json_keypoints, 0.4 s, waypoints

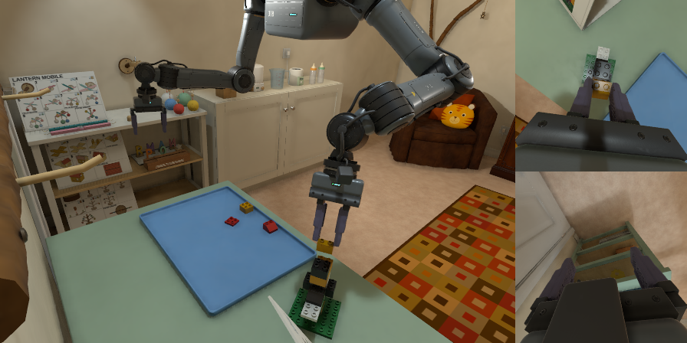R 497 -247 943, 5 5 -100, -100 2 -5, 94. L 305 575 958, 29 25 -92, 65 -76 0, 30. Base. Camera 670 964 1357, -42 -79 -45, -89 45 2
{"right": {"points": [490.8, -252.7, 1062.2, 553.7, -247.8, 945.3, 439.9, -245.5, 939.7]}, "left": {"points": [269.3, 544.9, 1069.0, 321.0, 555.5, 958.3, 288.3, 593.8, 958.2]}, "base": [0.0, 0.0, 0.000]}

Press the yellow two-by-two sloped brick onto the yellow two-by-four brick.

{"right": {"points": [490.6, -253.3, 1062.3, 553.5, -248.5, 945.4, 439.7, -246.3, 939.7]}, "left": {"points": [268.7, 547.8, 1062.0, 316.2, 562.8, 951.3, 293.0, 591.1, 951.2]}}
